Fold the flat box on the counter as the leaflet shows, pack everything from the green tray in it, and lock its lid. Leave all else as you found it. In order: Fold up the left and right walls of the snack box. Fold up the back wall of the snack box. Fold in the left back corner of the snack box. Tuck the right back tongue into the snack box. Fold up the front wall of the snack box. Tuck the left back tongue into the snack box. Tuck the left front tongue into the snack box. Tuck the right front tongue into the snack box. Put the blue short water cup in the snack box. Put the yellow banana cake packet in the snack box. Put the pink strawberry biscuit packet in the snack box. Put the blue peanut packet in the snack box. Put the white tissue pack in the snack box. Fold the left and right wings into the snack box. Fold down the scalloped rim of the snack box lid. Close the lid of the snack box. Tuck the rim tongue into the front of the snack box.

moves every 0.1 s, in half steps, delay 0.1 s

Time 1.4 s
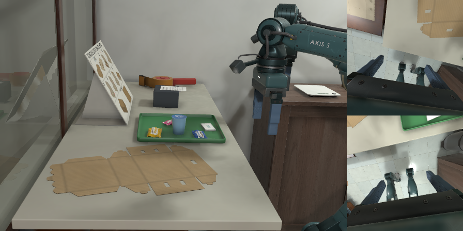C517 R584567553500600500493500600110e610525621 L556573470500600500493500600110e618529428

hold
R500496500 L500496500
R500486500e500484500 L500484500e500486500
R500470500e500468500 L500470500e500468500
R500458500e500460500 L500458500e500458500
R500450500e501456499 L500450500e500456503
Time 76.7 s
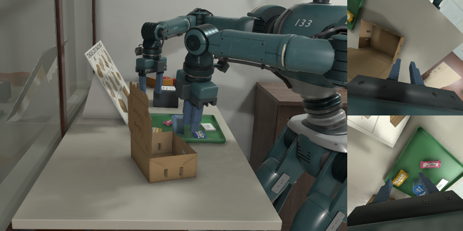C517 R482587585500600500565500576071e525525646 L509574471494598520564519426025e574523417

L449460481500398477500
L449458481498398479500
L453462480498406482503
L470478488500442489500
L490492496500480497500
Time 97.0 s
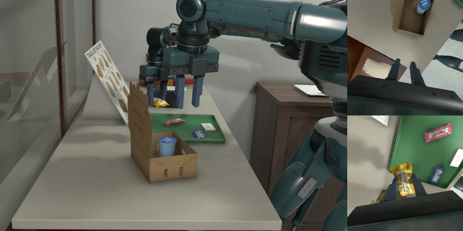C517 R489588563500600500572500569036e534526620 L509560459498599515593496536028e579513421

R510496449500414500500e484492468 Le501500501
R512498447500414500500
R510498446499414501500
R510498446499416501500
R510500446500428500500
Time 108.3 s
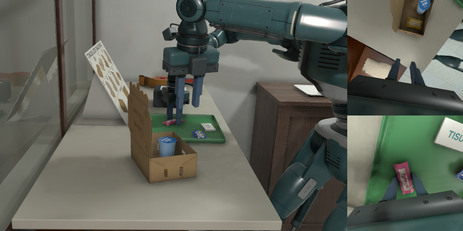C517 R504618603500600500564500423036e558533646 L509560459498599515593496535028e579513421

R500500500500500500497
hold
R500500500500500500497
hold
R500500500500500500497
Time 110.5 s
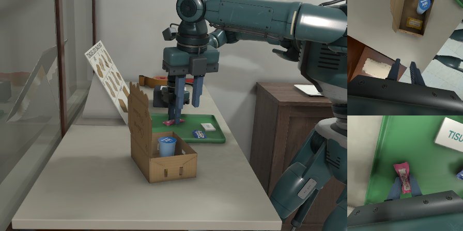C517 R505618603500600500564500423023e558533646 L509560459498599515593496535028e579513421

hold
hold
R500488500
R500472500
R500450500
R500432500
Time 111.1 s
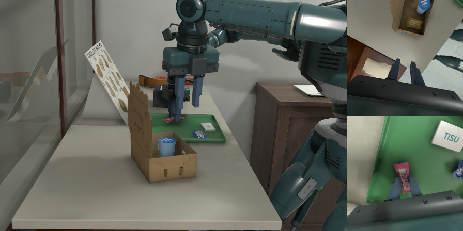C517 R505612603500600500564500423023e559532647 L509560459498599515593496535028e579513421

R500424500
R499424499500494500500
R500426489500464500500
R499432475501432499500
R499448455501414499500
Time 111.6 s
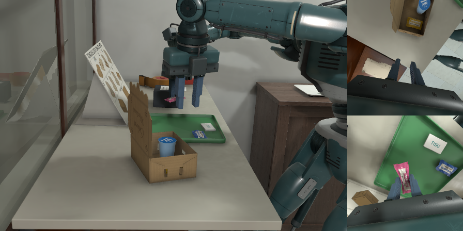C517 R505592600500600500582500443023e561529648 L509560459498599515593496535028e579513421

R499466438500410500500
R498482426500410500500e454492470
R498494424500410500500e450492466
R497500422500408500500e452496460
R498502424500408500500e452500457
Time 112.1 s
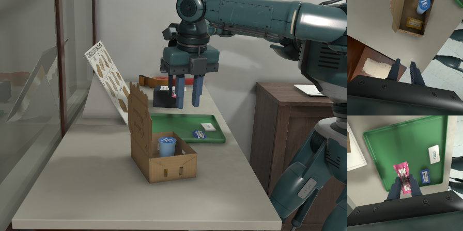C517 R504587581500600500597500525023e549527640 L509560459498599515593496535028e579513421

R498500424500410500500e457500453
R498500424500410500500e457500453
R498500424499410501500e458498449
R497498422499410501500e461498449
R498498424500408500500e462498444
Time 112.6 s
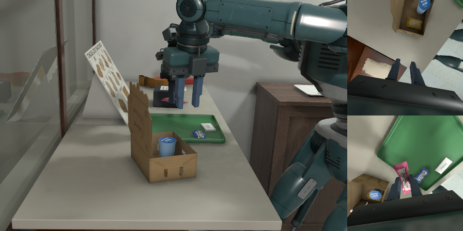C517 R503587560500600500543500590023e537527626 L509560459498599515593496535028e579513421

R498500424500408500500e463498440
R497500422500410500500
R498500424500416500500
R498500424499442501500
R498500424499474501500
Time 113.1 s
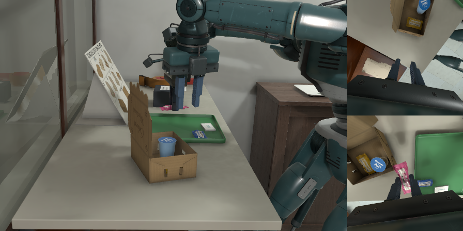C517 R502587538500600500469500595023e528527608 L509560459498599515593496535028e579513421

R498500424500492500500
R498500424
R498500424
R498498424
R498500424
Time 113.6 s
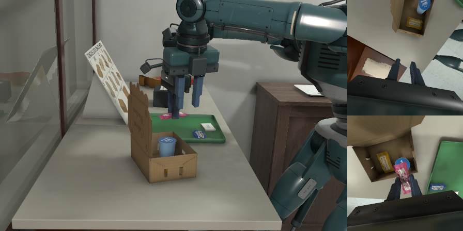C517 R501587517500600501466499594023e524528588 L509560459498599515593496535028e579513421

R498502424
R498512426
R497520434
R498526462
R498526487
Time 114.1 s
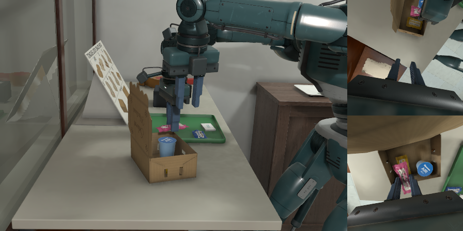C517 R501590500500600501466499594023e524530570 L509560459498599515593496535028e579513421

R500516500
hold
R500500500
hold
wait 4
R500528500
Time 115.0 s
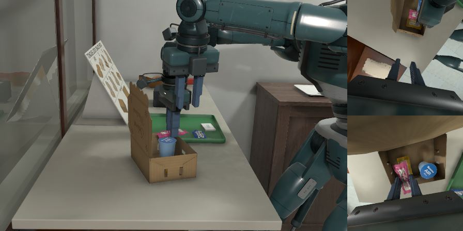C517 R501593500500600500466500594023e524531570 L509560459498599515593496535028e579513421

R501558501
R501570501
R500566500
R500558500
R500546500
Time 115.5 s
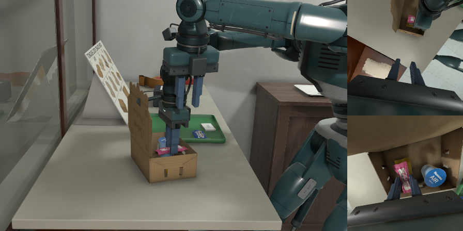C517 R501608500500600501466499594023e525540569 L509560459498599515593496535028e579513421

R500530500
R500518500499498499507
R500508500
R500502500500500500500
hold
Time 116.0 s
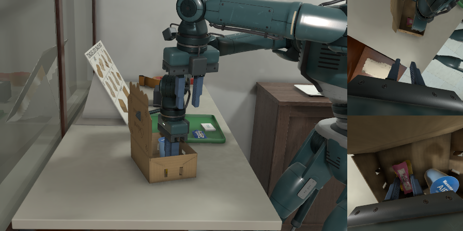C517 R501614500500600500465500594030e526542568 L509560459498599515593496535028e579513421

R500500500500500500506
hold
hold
hold
R500474500
R500448500
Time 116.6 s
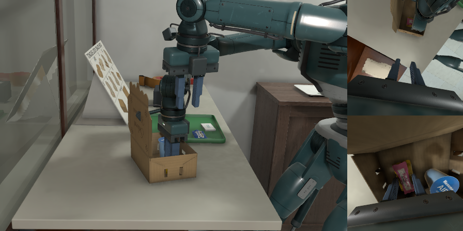C517 R501614500500600500465500594036e526541569 L509560459498599515593496535028e579513421

R500438500
R500442500
R500442500
R500440503
R504442510
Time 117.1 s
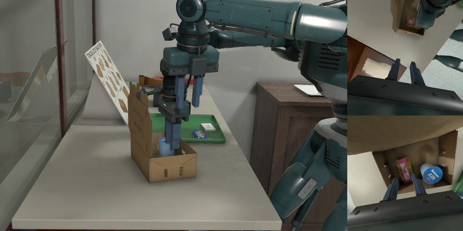C517 R501597500500600500465500594036e524533571 L509560459498599515593496535028e579513421

R507446518
R511456529e494470535
R515468542500500500504
R518484551
R520494555500500500506
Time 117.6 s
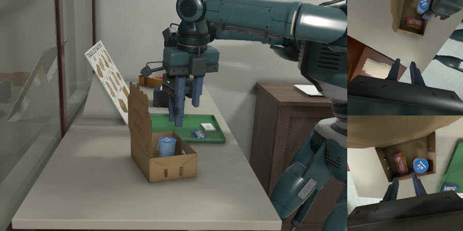C517 R504585508500600500465500594040e523526582 L509560459498599515593496535028e579513421

R521500556
R521502556501500499505
R520502555
R520502555501500499505
R521502556500500500500
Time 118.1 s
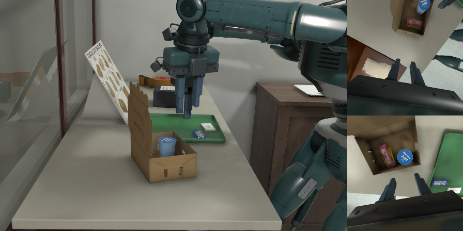C517 R510585523500600500465500594054e525526598 L509560459498599515593496535028e579513421

R521504556500502500506
R521504556501516499500
R521502556501536499505
R521502556501560499500
R521502556500578500500
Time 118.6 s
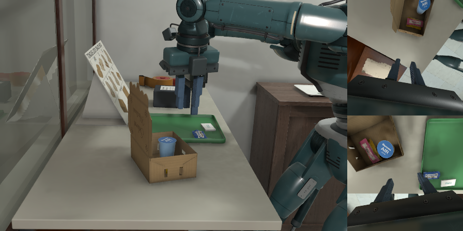C517 R516586539500600500484500599066e530527614 L509560459498599515593496535028e579513421

R520502555500586500500e528494555
R520502555501588499500
R521502556501588499500
R521502556501588499503
R521504556500588500500
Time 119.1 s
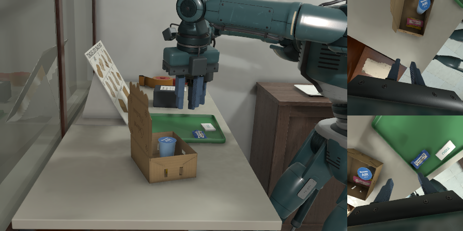C517 R522586554500600500561500579066e539527628 L509560459498599515593496535028e579513421

R520508555500588500500
R517516549500588497500
R514526541500580497500
R510528524500548500500e519502518
R504522507
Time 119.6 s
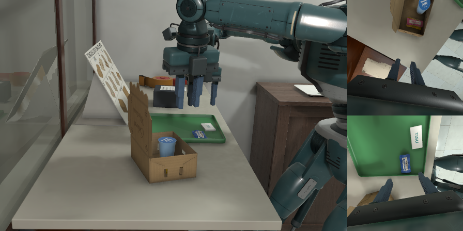C517 R527591567500600500599500513069e548529639 L509560459498599515593496535028e579513421

R500512500
hold
hold
hold
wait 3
R499534501500500500497
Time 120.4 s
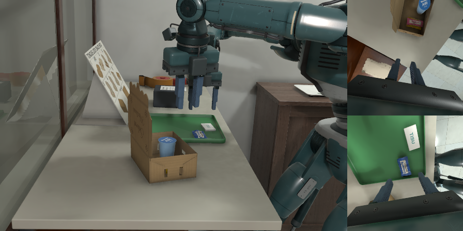C517 R527593567500600500599500511069e548529638 L509560459498599515593496535028e579513421

R500568503500500500496
R502582504500498500497
R500578503
R499566501500500500497
R500552500
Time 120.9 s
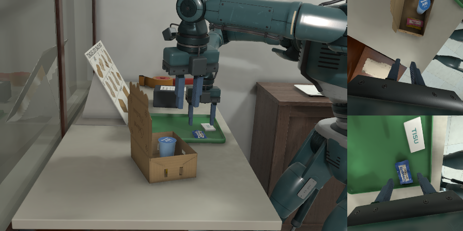C517 R527611568500600500599500512060e546536636 L509560459498599515593496535028e579513421

R500534500
R500520500
R500510500
hold
hold
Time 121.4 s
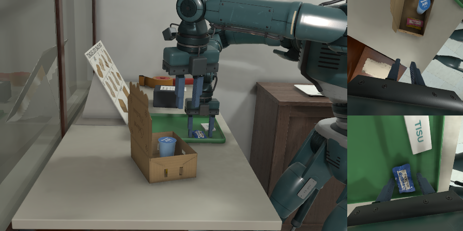C517 R527618568500600500599500512060e546538636 L509560459498599515593496535028e579513421

R500500500500500500497
R500500500500500500496
hold
R500500500500500500497
hold
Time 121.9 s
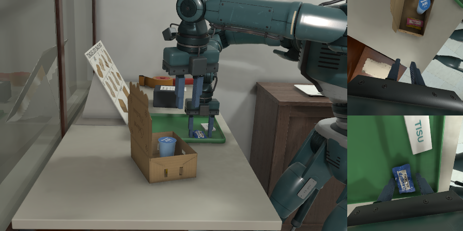C517 R527618568500600500599500512053e546538636 L509560459498599515593496535028e579513421

R500500500500500500497
hold
R500500500500500500497
hold
hold
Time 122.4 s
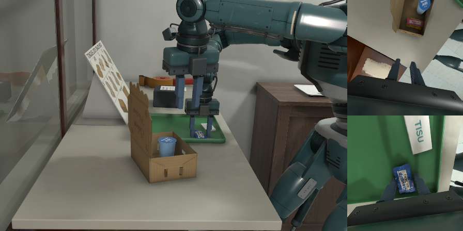C517 R527618568500600500599500512047e546538636 L509560459498599515593496535028e579513421

R500500500500500500497
hold
R500500500500500500497
hold
R500500500500500500497
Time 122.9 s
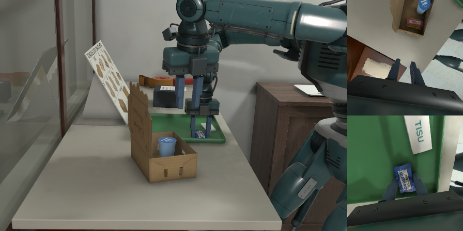C517 R527618568500600500599500512041e546538636 L509560459498599515593496535028e579513421

hold
R500500500500500500497
hold
R500500500500500500497
hold
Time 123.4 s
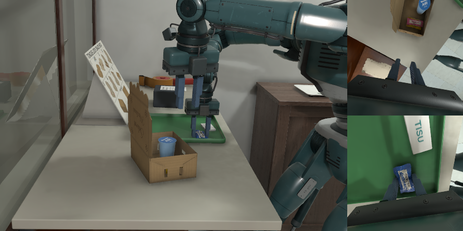C517 R527618568500600500599500512035e546538636 L509560459498599515593496535028e579513421

R500500500500500500497
hold
hold
hold
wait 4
R500490500
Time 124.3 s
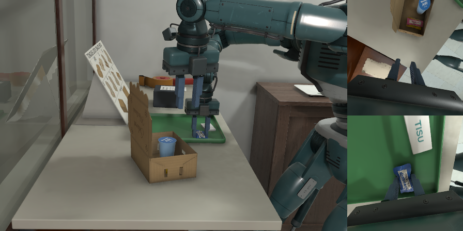C517 R527618568500600500599500512032e546538636 L509560459498599515593496535028e579513421

R500478500
R500460500
R500446500500494500500
R500442500500466500500e503472506
R500442500500438500500
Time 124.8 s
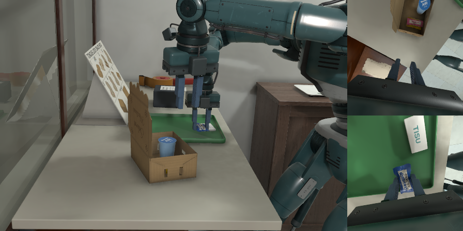C517 R527608568500600500599500517032e547533637 L509560459498599515593496535028e579513421

R499440499500422500500
R497440497500416500500
R497444489501414501500
R494448480501414501500
R488458466500414500500
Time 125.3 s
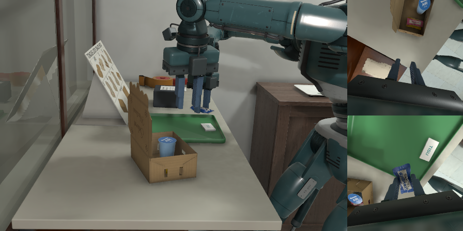C517 R526592566499600500560500580032e546528637 L509560459498599515593496535028e579513421

R482472455500414500500e465484461 Le500502500
R480486448500414500500e459486450
R480494445500416500500
R480498445500428500500
R479500444500446500500
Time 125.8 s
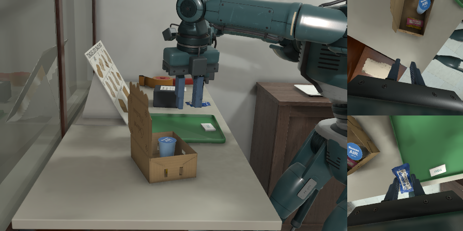C517 R521587553500600500484500599032e536526624 L509560459498599515593496535028e579513421

R479500444500470500500
R479500444
R480500445
R480500445499500501500
R479500444
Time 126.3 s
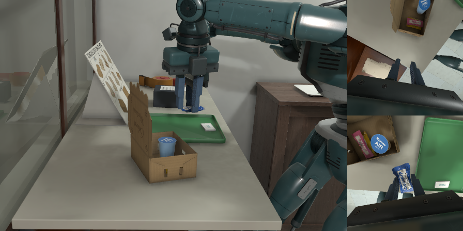C517 R515587538500600500465500594032e528526609 L509560459498599515593496535028e579513421

R479500444
R480498445
R480498445
R479500444
R479500444e492494442
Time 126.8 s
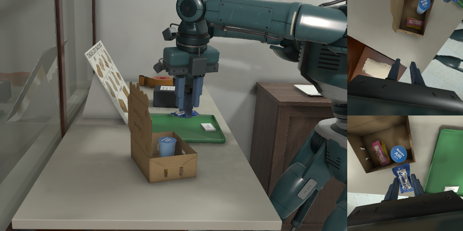C517 R509587523500600500465500594032e524527594 L509560459498599515593496535028e579513421

R480500445
R479498444
R480500442
R480504445
R482514452
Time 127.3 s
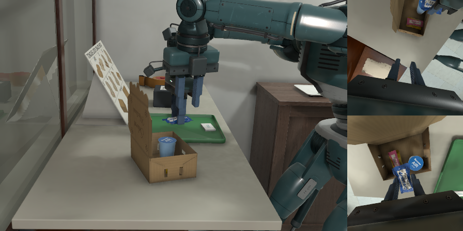C517 R504587507500600500465500594032e523527577 L509560459498599515593496535028e579513421

R485524458
R491526475
R498522493
R500512500
R499504501
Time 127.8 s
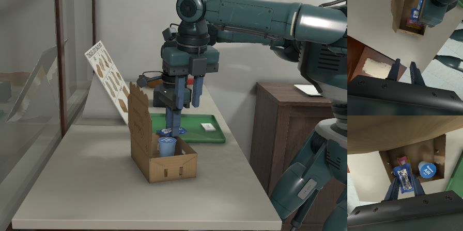C517 R501592500500600500465500594032e524530570 L509560459498599515593496535028e579513421

hold
hold
hold
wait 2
R500538500
R500574500
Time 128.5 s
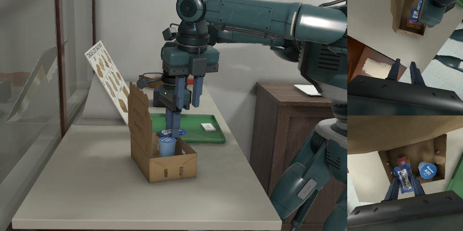C517 R501595500499600500465500594032e524531570 L509560459498599515593496535028e579513421

R501578499
R501560499
R500542500
R500524500500500500508
R500512500
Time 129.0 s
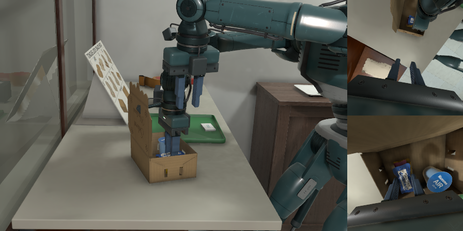C517 R501611500500600500465500594037e525539568 L509560459498599515593496535028e579513421

hold
hold
R500498500500500500507
hold
hold
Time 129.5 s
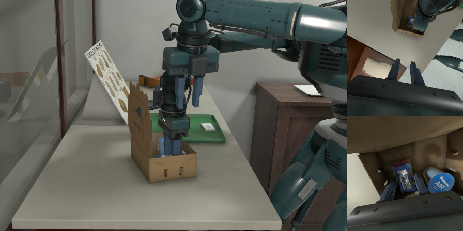C517 R501611500500600500465500594047e525539568 L509560459498599515593496535028e579513421

hold
R500460500
R500420500
R502404504
R505410515
R512426537
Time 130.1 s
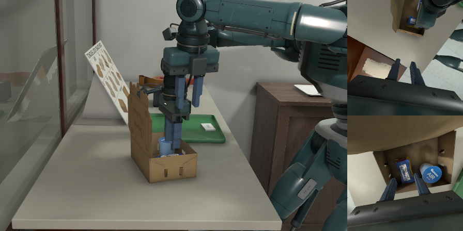C517 R501594501499600500465500594047e524530572 L509560459498599515593496535028e579513421

R521446562
R527472579
R530492587500500500503
R530504590
R530506590501500499507
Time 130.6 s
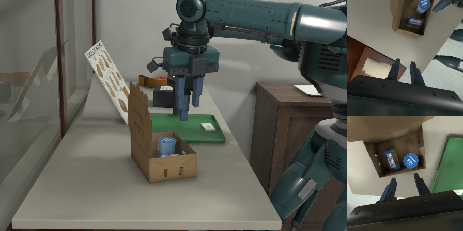C517 R508584519499600499465500594050e524526595 L509560459498599515593496535028e579513421

R532504591e522496587
R530504593501500499504e529494588
R530506590501502499500
R530506590500510497504
R530504590497540497500
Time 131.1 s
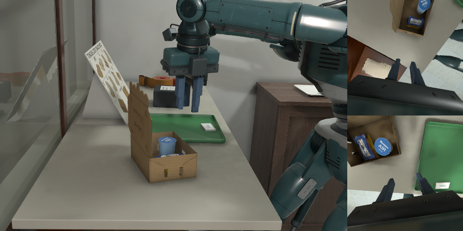C517 R517585544499600500466500594062e533525620 L509560459498599515593496535028e579513421

R530504590496572496505
R532502588494586494500
R532502588494588494500
R532504588496588493500
R530504587496588490500
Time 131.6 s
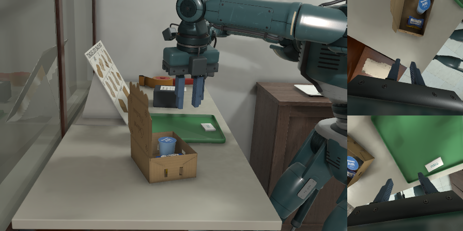C517 R525586569500600494535506593067e554528644 L509560459498599515593496535028e579513421

R530502587496588490500
R530504587496588490500
R529510586497588489500
R527518579497582489500
R517526549497554492500
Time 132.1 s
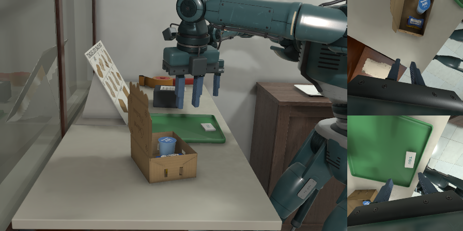C517 R534588592502599488594502535067e582528657 L509560459498599515593496535028e579513421

R507530518498524496500
R500520503
hold
R500500500
hold
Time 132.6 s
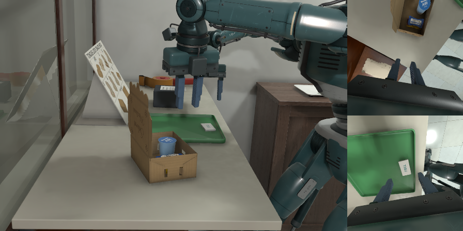C517 R536593597502599486598500518067e585528658 L509560459498599515593496535028e579513421

hold
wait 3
R500534497500500500497
R501568496500500500496
R501582496
R500578497500500500497
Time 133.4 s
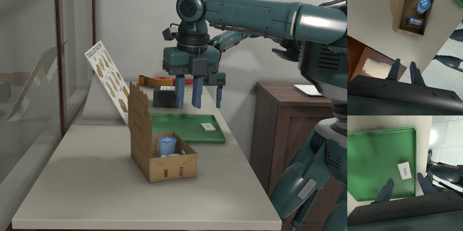C517 R536604596503599487598500518063e581528657 L509560459498599515593496535028e579513421

R499566499
R500550500500500500497
R500534500
R500522500499500501497
R501522501
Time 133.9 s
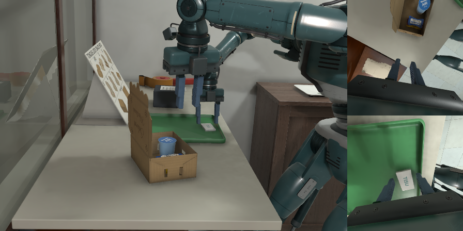C517 R536617596503599486598499519054e576529655 L509560459498599515593497535028e579513421

R500508500501500501497
hold
R500498500500500500497
hold
R500498500499500501497
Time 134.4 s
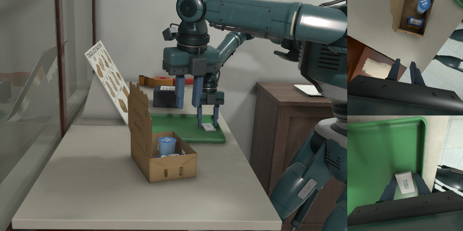C517 R536618596503599487598499519048e576530655 L509560459498599515593496535028e579513421

hold
R500500500500500500497
hold
hold
R500500500500500500497
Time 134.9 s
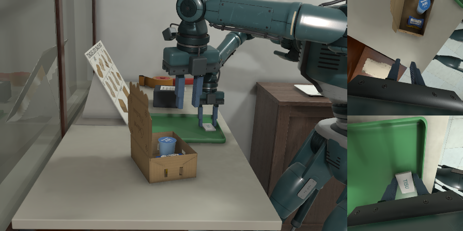C517 R536618596503599486598500519042e576530655 L509560459498599515593496535028e579513421

hold
R503500500500500500497
hold
hold
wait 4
R500484500
